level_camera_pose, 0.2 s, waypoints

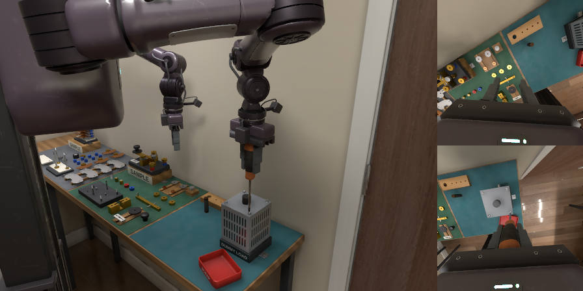R 79 348 758, 0 100 0, 69 0 -73, 29. L -159 401 1070, 0 100 0, 24 0 -97, 44. Base. Camera 647, 0 36 93, 100 1 0
R520587440500600500569500427029 L460600517500600500524500403044 B500500500

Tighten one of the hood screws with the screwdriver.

R520587440500600500594500465000
